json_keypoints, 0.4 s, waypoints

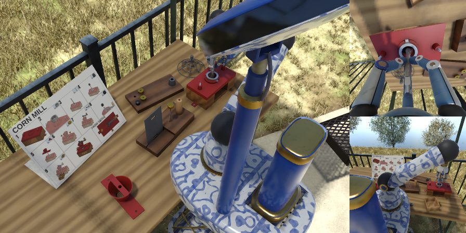R 389 -367 165, 0 -1 -100, 62 78 -1, 6, tips 0 -10 146, 10 6 146, -10 6 146. Base. Camera -272 623 1233, 43 -47 -77, -74 -67 0
{"arm": {"points": [389.0, -365.3, 284.5, 381.0, -376.9, 164.6, 397.1, -356.7, 164.4], "thumb": [0.0, -10.2, 145.7], "index": [9.8, 5.8, 145.6], "middle": [-9.5, 5.8, 145.6]}, "base": [0.0, 0.0, 0.000]}

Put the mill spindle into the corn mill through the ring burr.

{"arm": {"points": [388.6, -364.7, 278.2, 382.4, -374.0, 158.3, 394.9, -358.4, 158.1], "thumb": [0.0, 2.7, 138.7], "index": [-6.3, -3.3, 135.5], "middle": [7.4, -3.3, 134.6]}, "base": [-0.1, 0.0, 0.000]}
